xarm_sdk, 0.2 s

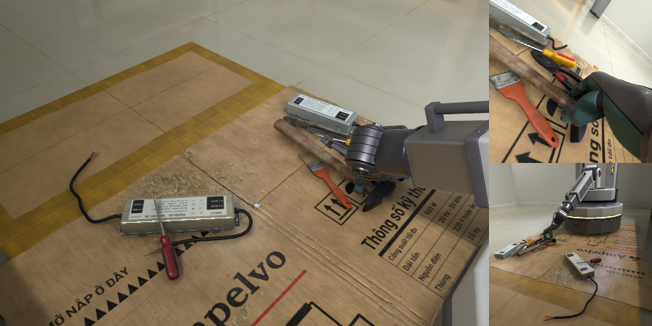R 543 -179 25, 10 0 -100, -6 -100 0, 20, tips 19 38 121, 22 74 124, 3 71 125, -16 146 87, -37 119 84. Camera 325 434 655, 51 -53 -68, -72 -69 0
arm.set_servo_cartesian([543.1, -179.4, 25.0, -179.8, -5.6, -3.5])
arm.set_gripper_position(184)
arm.move_thumb(18.9, 37.7, 121.1)
arm.move_index(22.0, 74.4, 123.8)
arm.move_middle(3.4, 71.4, 125.3)
arm.move_ring(-15.9, 145.8, 86.9)
arm.move_little(-37.4, 118.8, 83.6)

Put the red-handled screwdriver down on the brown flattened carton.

arm.set_servo_cartesian([543.0, -179.8, 25.0, -179.8, -5.7, -3.5])
arm.set_gripper_position(30)
arm.move_thumb(24.9, 75.8, 97.1)
arm.move_index(21.6, 63.0, 122.6)
arm.move_middle(3.4, 59.4, 124.3)
arm.move_ring(-15.8, 145.5, 86.5)
arm.move_little(-37.3, 118.6, 83.3)
